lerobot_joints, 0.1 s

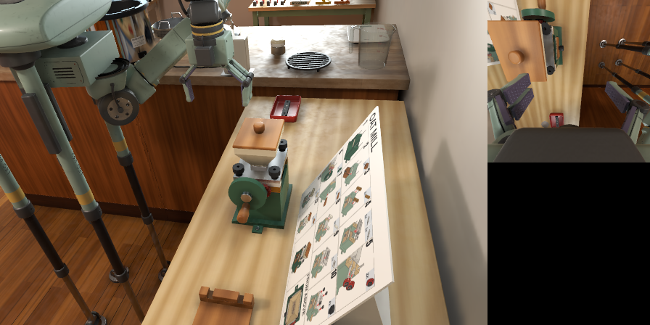R joints -33 119 60 100 -126 -110 15, 573 -186 268, 1 -1 -100, -99 12 -1, 120. Torso joints 618. Base. Camera 750 -908 645, -15 79 -60, 99 12 -9
{"j1.pos": -32.6, "j2.pos": 119.2, "j3.pos": 59.5, "j4.pos": 100.1, "j5.pos": -126.1, "j6.pos": -110.1, "j7.pos": 14.6, "grip.pos": 100, "t1.pos": 618.3, "forward.pos": 0.0, "left.pos": 0.0, "turn_left.pos": 0.0}

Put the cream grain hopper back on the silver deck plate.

{"j1.pos": -32.9, "j2.pos": 119.0, "j3.pos": 59.2, "j4.pos": 100.6, "j5.pos": -126.8, "j6.pos": -110.3, "j7.pos": 14.0, "grip.pos": 100, "t1.pos": 618.3, "forward.pos": 0.0, "left.pos": 0.0, "turn_left.pos": 0.0}
